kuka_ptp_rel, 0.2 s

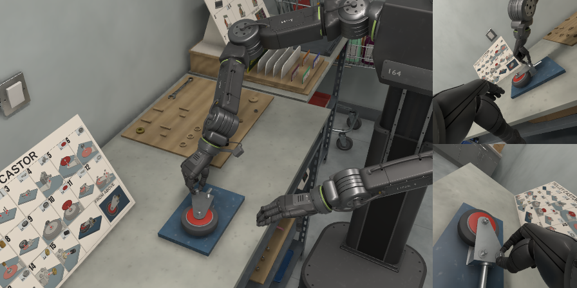R joints 55 66 -79 87 41 -45 63, 556 -429 70, 0 0 -100, 94 -35 0, 2, tips 12 29 104, 13 50 105, 6 37 54, -8 34 49, -18 33 44. L joints 75 1 -103 56 104 -18 -23, 589 -168 116, 12 -27 -96, -41 87 -29, 81, tips 13 10 103, 18 -89 104, 3 -90 105, -11 -90 102, -24 -88 86. Torso joints 835. Base. Camera 1316 101 938, -68 -41 -61, -52 85 0

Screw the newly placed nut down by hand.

R: GRIP(0.0)
R: SET_middle({middle_x 0.1, middle_y 1.1, middle_z -1.3})
R: SET_ring({ring_x -0.9, ring_y 0.9, ring_z -1.3})
R: SET_little({little_x -0.2, little_y 1.0, little_z -0.6})
